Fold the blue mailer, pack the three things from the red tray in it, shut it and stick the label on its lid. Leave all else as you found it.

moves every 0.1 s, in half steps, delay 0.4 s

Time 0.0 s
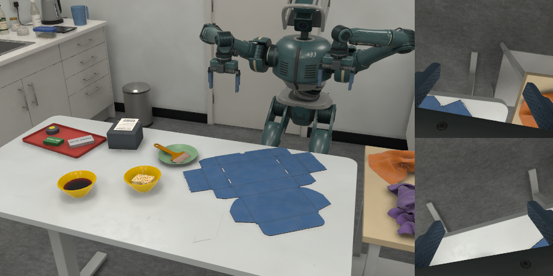C527 R514662666500600500591500458110e500619739 L628655646500600500591500459110e698613666

hold
R500494500 L500494500
R500482500e500482500 L500482500e500482500
R500464500e500464500 L500464500e500464500
R500450500e500454500 L500452500e500454500
R500448500e501454498 L500448500e499454502
R500452500e501456498 L500452500e499456502
R500460500e500460500 L500460500e500460500
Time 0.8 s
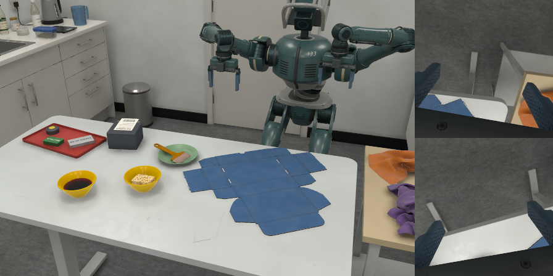C527 R514659666500600500591500458110e500617739 L628652646500600500591500459110e698611666

R500464500e499460502 L500464500e501460498
R500476500e497466500 L500474500e501466498
hold
hold
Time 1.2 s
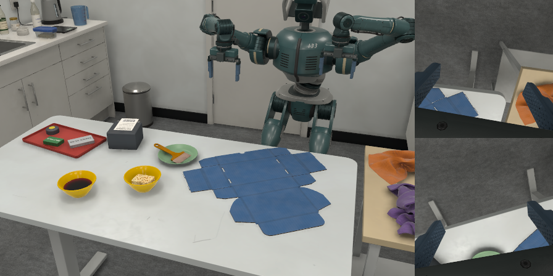C527 R514648666500600500591500458110e500608738 L628641646500600500591500459110e698602666

hold
hold
hold
hold
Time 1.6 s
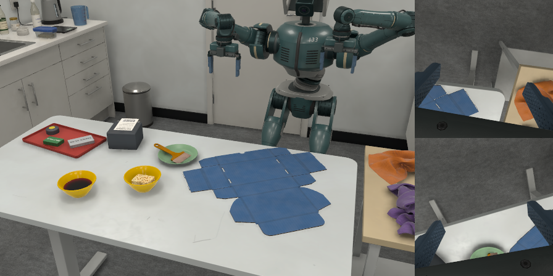C527 R514644666500600500591500458110e500601739 L628637646500600500591500459110e698595666

B502498502
B504494505
B506491509
B509488512
B511485515
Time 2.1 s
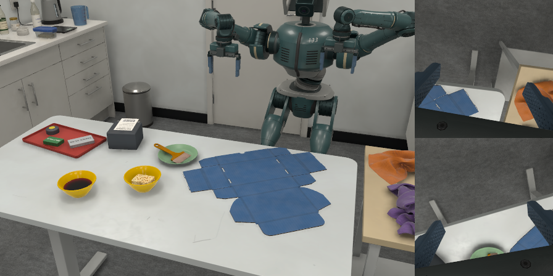C527 R514644666500600500591500458110e500601739 L628637646500600500591500459110e698595666

B513482517
B515479520
B518476523
B520473526
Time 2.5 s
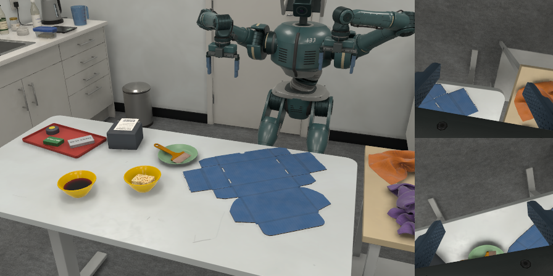C527 R512644663500600500592500460110e496601735 L626637645500600500592500461110e696595667

B521471528
B523469530
B525468532
B526466533
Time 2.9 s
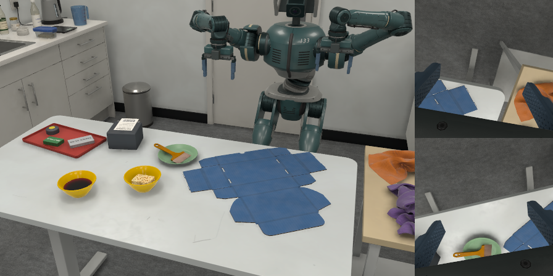C527 R507644654500600500594500466110e487601726 L623637644500600500594500466110e691595670

B527464535
B528463536
B529462537
B529462538
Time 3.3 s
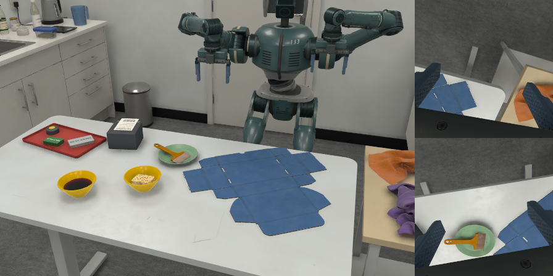C527 R501644641500600500597500474110e475601710 L617637641500600500597500475110e683595672

B529461539
B530461539
B530461538
B530461538
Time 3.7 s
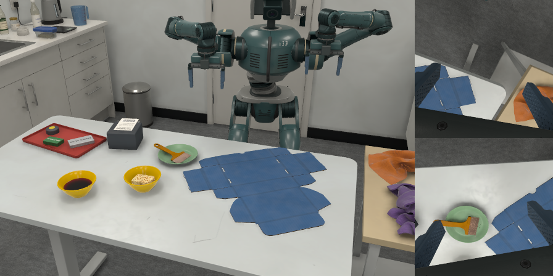C527 R495644625500600500599500484110e462601691 L610637636500600500599500485110e673595675

B529461537
B528462537
B527464536
B526465534
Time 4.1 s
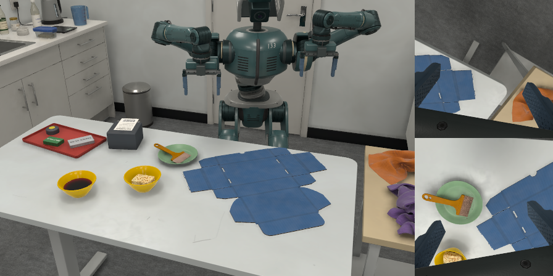C527 R491644606500600500600500496110e450601668 L604637631500600500600500496110e661595677

B525467532
B524469530
B522471529
B520473527
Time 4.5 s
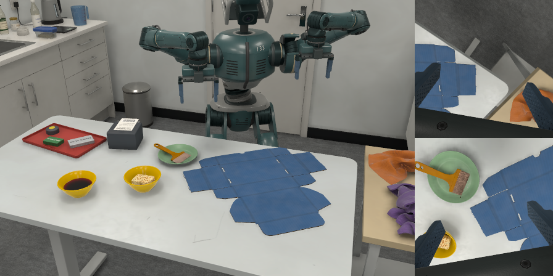C527 R488644588500600500600500507110e442601645 L598637626500600500600500507110e650595677

B518475524
B517477521
B514480519
B512484516
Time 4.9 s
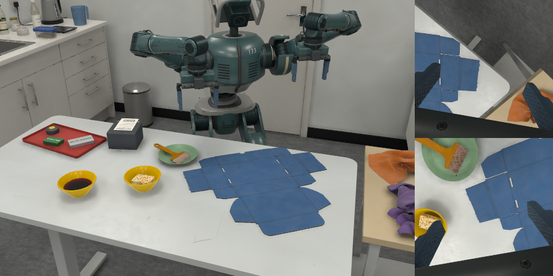C527 R488644573500600500599500516110e436601626 L594637620500600500599500517110e641595676

B510487513
B508490510
B505493507
hold
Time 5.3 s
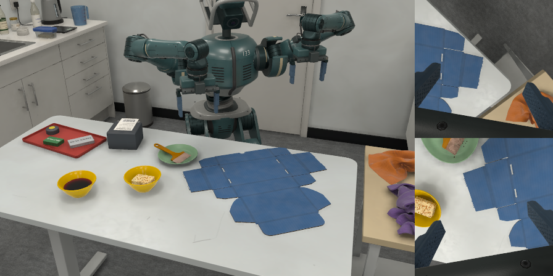C527 R489644562500600500597500522110e434601611 L591637616500600500597500523110e635595675

hold
hold
R511528512497500500460 L486534483497500500460
R519558524494500498460 L473568464494500498460
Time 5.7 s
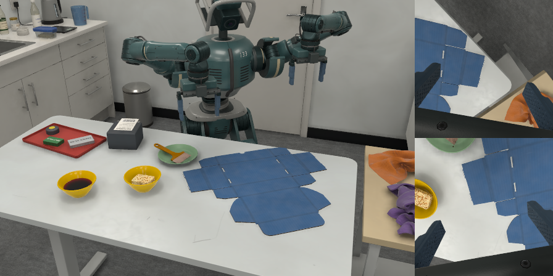C527 R490644557500600500597500526110e433601604 L590637614500600500597500526110e632595675

R525574529494500498460 L467586456493500496460
R525570529491500498460 L467584456491500498460e488512458
R524570531493500499460 L468584457492500501460e484512457
R524568531494500498460 L467582458493500499460
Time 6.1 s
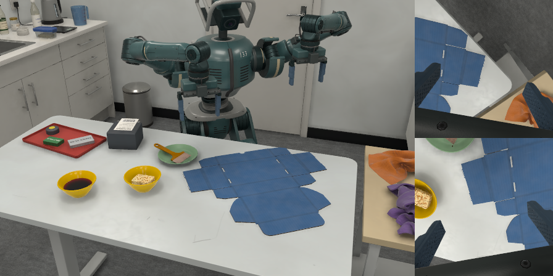C527 R490646558500600499597500526108e432602604 L589639613500600499597500526107e632596674

R525570529494500498460e500514494 L467582458491500498460
R523570528493498496460e502512494 L468582457491500498460
R525570529493498496460 L468582457490500499460
R522564527494500498460 L469578460493500499460
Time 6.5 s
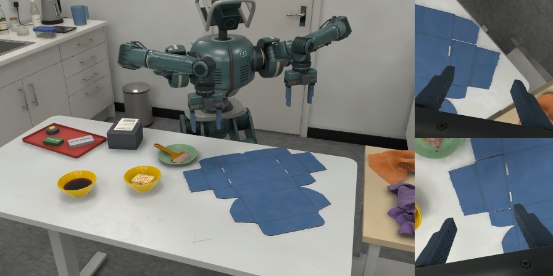C527 R496661564501600493597500525072e429606603 L583657604502600494597500526071e629599664

R514540517496500499464 L480548475494500500465
L492516491497500500500
L500500500
hold
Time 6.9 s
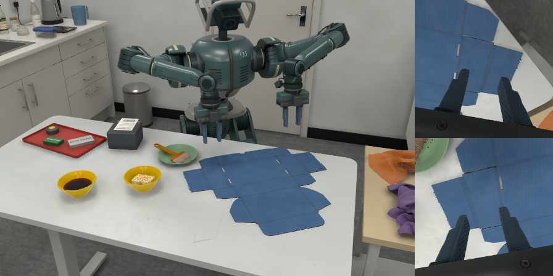C527 R501676570503599488597500526036e430610602 L576675595504599489597500526035e624603653

hold
hold
hold
R500500497
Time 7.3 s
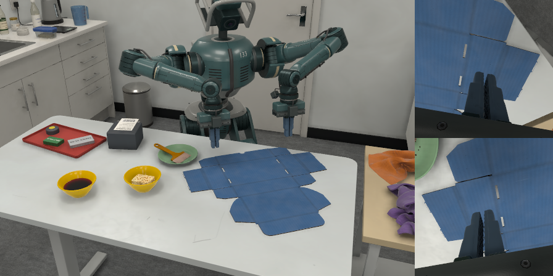C527 R503681572504599486597500526000e431611601 L573681592504599486597500526000e622606649

hold
R500500500
hold
hold
R495540496 L500542497
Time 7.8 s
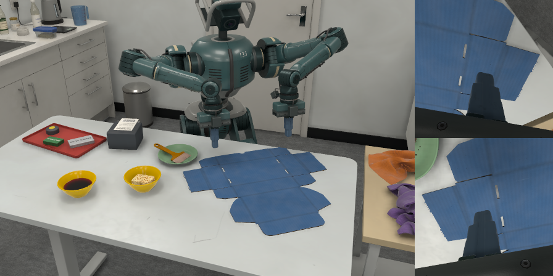C527 R502681572504599486597500526000e430611601 L573681592504599486597500526000e622606649

R491580495 L501584496e496530478
R487602494 L501604496e492538472
R490592494 L501596496
R494566498 L500570500
R498538499 L500542500
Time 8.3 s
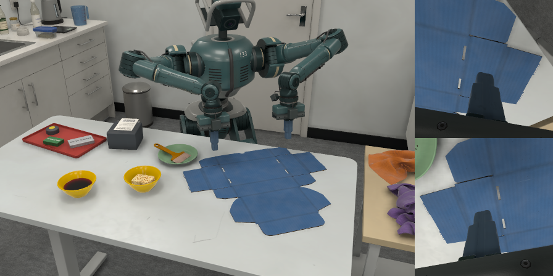C527 R502687572504599487597500526000e431612600 L573687591504599486597500526000e622607648

R498516499
L500506500
hold
hold
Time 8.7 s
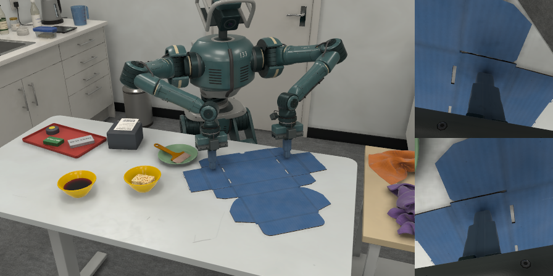C527 R500704571504599487597500526000e431621598 L574704591504599487597500526000e621615643

R509510489 L509510489
R520512480 L520514480
R528514471 L530514471
R533514468e537502487 L536514468
R532514469e537506487 L535514469
R526514473e526508491 L531514474
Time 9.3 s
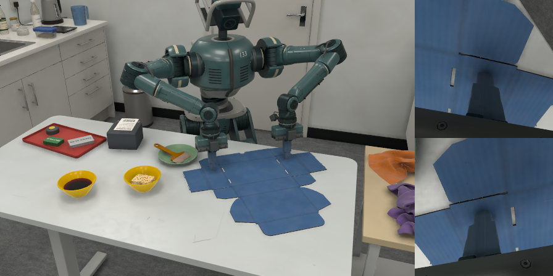C527 R500704570504599486597500526000e432622597 L574705590504599486597500526000e621616642

R516514482 L520514483
R505508491 L509508492
R497476495 L505476497
R494442489498500499500 L507442492498500499500
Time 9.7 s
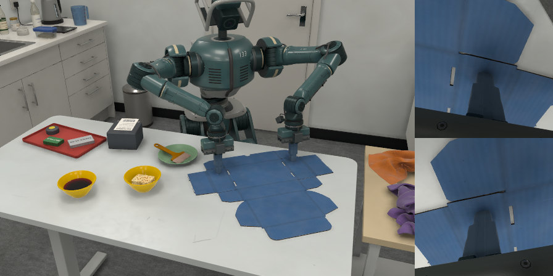C527 R506704565503599486597500526000e439622595 L579705585503599486597500526000e621618642

R492430464494500498500 L518430470493500499500
R490448436490500497500 L534448448491500498500e497484503
R491474413489500498500 L549474428490500497500e491498492
R493486404489500498500 L552486421489500498500e489508485
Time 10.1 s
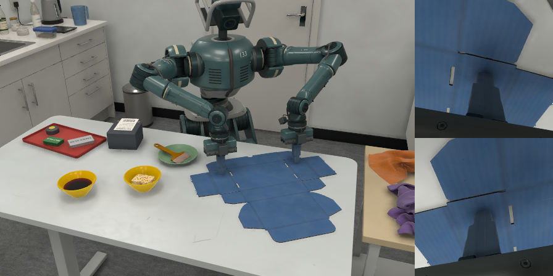C527 R508703563503599487597500526000e440622594 L582704583504599487597500526000e622618643

R493492404489500498500 L552492421489500498500
R493492404487500497500 L552492421487500497500
R491494403487500497500 L554494419487500497500
R493494410490500497500 L551494425490500497500
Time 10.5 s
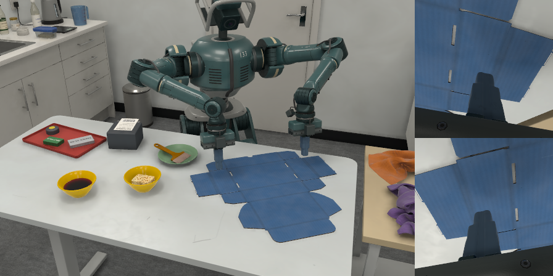C527 R506692551505598481597500526000e439619595 L588693573505598481597500526000e622615644

R496496444493500499500 L532496454493500496500
R499498480496500499500 L512498484496500499500
hold
hold
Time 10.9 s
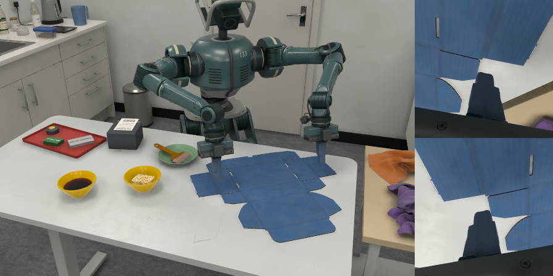C527 R504690530507596473597500526000e445622593 L600691556507596473597500526000e619619640

hold
hold
hold
R500502500
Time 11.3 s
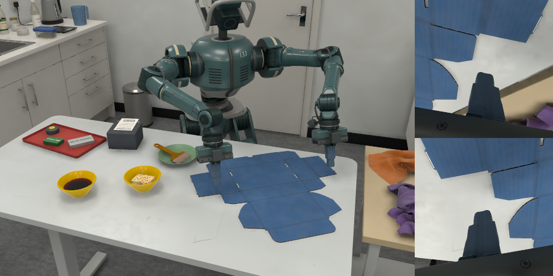C527 R503689523508595470597500526000e447624592 L604690550508595470597500526000e617621638

hold
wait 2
R503530500500502500500 L498532496500502500500
R503560500 L498562493
R503572500 L498572493
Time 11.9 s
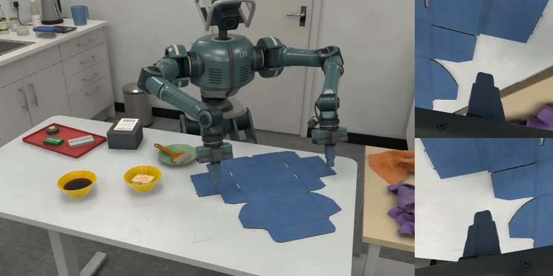C527 R503689523508595470597500526000e447624592 L604690550508595470597500526000e617621638

R503558500 L498558496
R502538501e511512496 L498538499
R500524500 L498524499
hold
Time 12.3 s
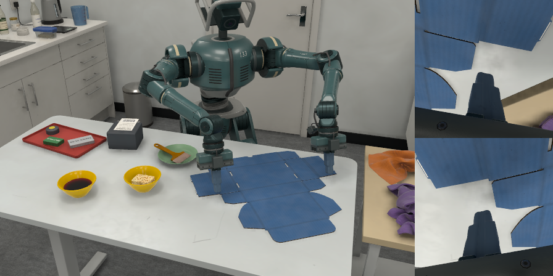C527 R504698523508595470597500525000e448627592 L603698549508595470597500525000e616625636

R500508500
hold
hold
R510506503 L489504498
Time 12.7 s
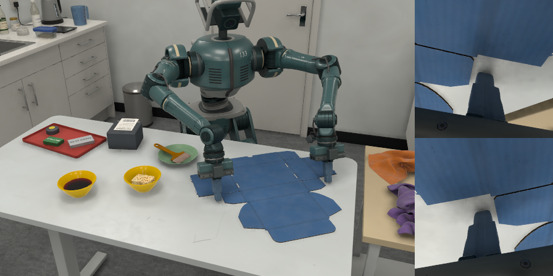C527 R504704523508595469597500525000e450631591 L603705549508595469597500525000e615630635

R522504505 L479502497
R526502507 L476502495
R520502504 L483500496
R515498505 L487496497
R515490505 L487490497
R515478505 L487476497
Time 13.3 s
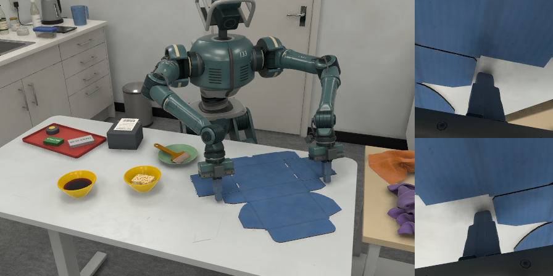C527 R505704523507595469597500525000e451631591 L601705549508595470597500525000e614630634

R517464504 L484464497
R523458507 L477460496
R523462507 L477464496
R500490500 L500490500
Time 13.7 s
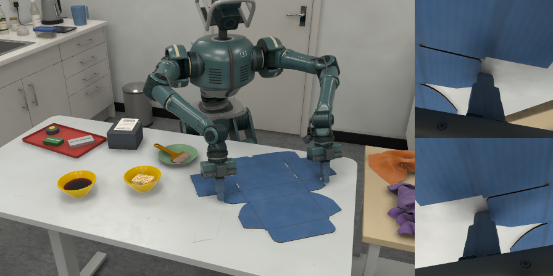C527 R506704524506595469597502524000e452630591 L601704548509595470597498525000e613629634

R476520495 L524520505e512506508
R473544495 L529542506
R489546498 L513546503
R504532501 L494532500
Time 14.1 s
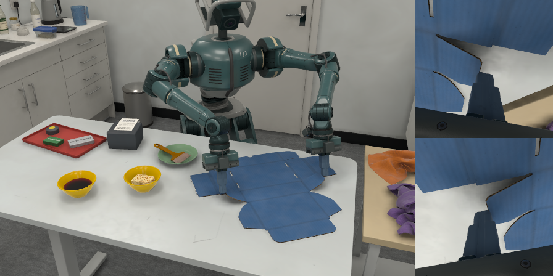C527 R508696524507595469597501524000e452627591 L599697548509595470597499525000e613625634

R516512503 L484512497
R520502504 L478500495
R520498504 L481498494
R517486504 L483486496
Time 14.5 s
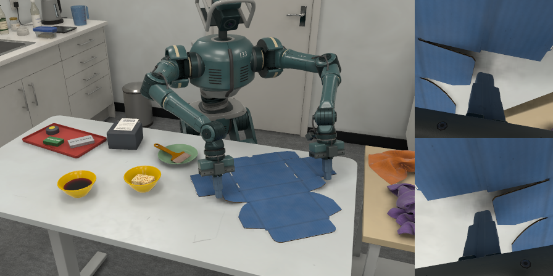C527 R504703523508595470597500525000e450631591 L603704549508595470597500525000e615628635

R517474504 L484474497
R522464505 L480464496
R526462507 L476462495
R532462509 L470462492
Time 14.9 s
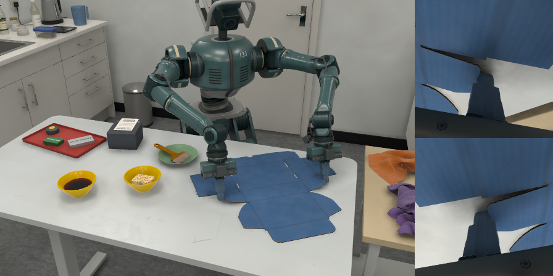C527 R506704524507595470597501524000e452631591 L600705548509595470597499525000e613629634

R536466510 L464466493
R539472510 L460472492
R539480510 L460480492
R539484510 L459484489
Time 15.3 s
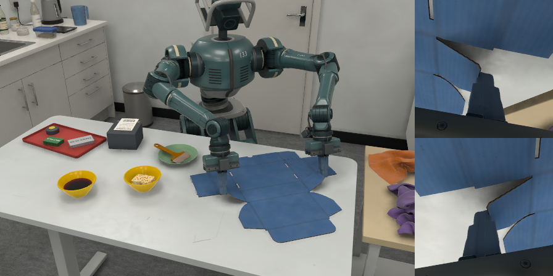C527 R509697524507595470597501525000e452628591 L598698548509595470597499525000e612626634

R539488510 L461488490
R541498511 L461498490
R541508511e537496500 L459508489
R543518511e540506500 L458518490
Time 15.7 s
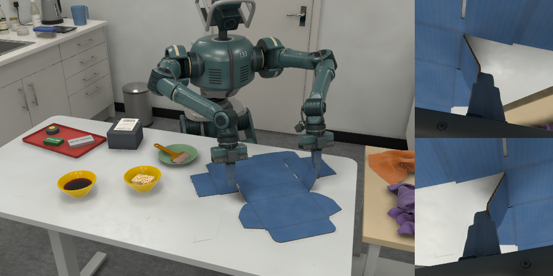C527 R516691526508595470597500525000e457625591 L591692546508595470597500525000e609623632

R542524510e540512500 L458526490
R539534510e534522500 L461534490
R532538509 L468538491
R523542507 L477542493
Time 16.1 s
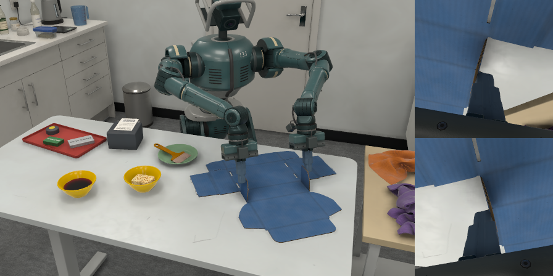C527 R525691529508595470597500525000e463625591 L582691544508595470597500525000e603623629

R516540503 L484542497
R507526501 L493526499
R500504500 L500504500
R484468497 L516468503
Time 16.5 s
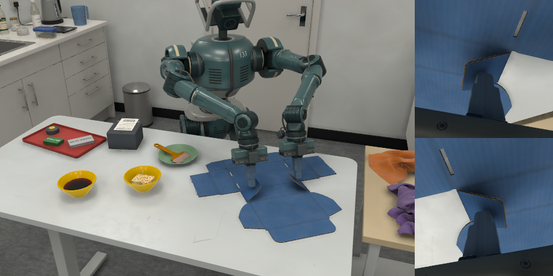C527 R533697531508595470597500525000e471628592 L574697542508595469597500525000e597627626

R464436490 L538436509
R441428483 L561426515500500500500e547450528
R423448482 L575446520
R412472485 L584472528
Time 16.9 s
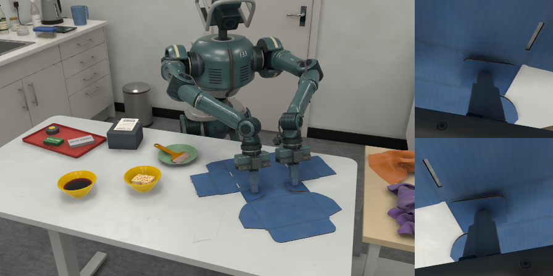C527 R535702531508595470597500525000e473631592 L572703541508595469597500525000e595630625

R406488496502500501500 L585490539
R406504514504500501500 L576504555503500500500
R407516531504500501500e413488515 L566514570504500501500
R409522541506500502500 L560520578507500501500
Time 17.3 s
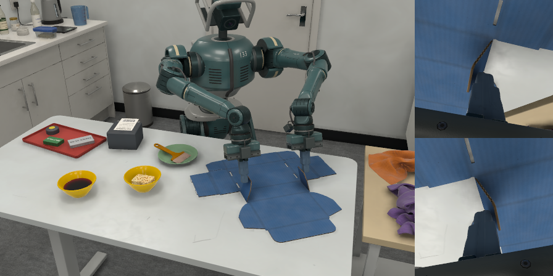C527 R523690528508595470597500525000e462624591 L584690544508595470597500525000e604622630

R411520542506502502500 L561520579
R412522541506502502500 L560520578504500501500
R415526540504500501500 L558524574504500501500e548498560
R434542533504500501500 L544542559506500500500e533508542
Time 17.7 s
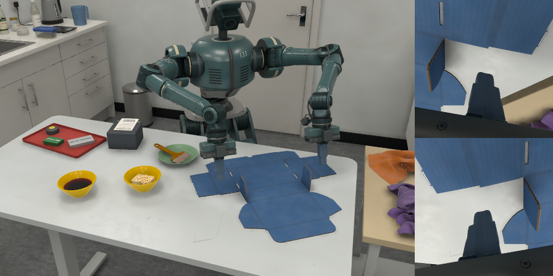C527 R504690530508596472597500525000e444622594 L599690556507595471597500525000e619619640

R455558525504500501500 L529560540e524532524
R477554512 L514556520e515536510
R492536503 L505536507502500501500e507526504
R500516500 L500514500
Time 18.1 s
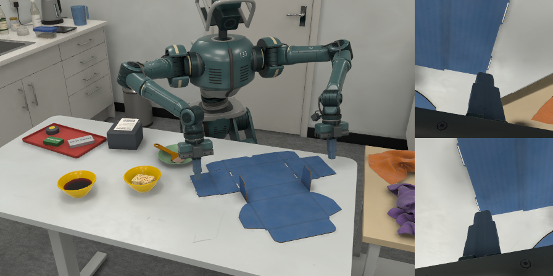C527 R485694539506597475597500525000e426622600 L612695572506596474597500525000e631619653

hold
hold
R513504500 L486502498
R524502502 L473502498
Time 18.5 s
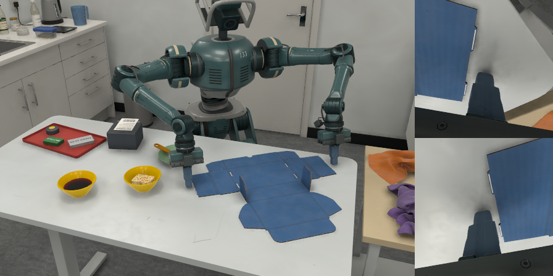C527 R479704543506597476597500525000e422626601 L616705578506597476597500524000e635625657

R529502504 L471500496
R519502503 L481500497
R511498502 L490496497
R511490502 L490490497
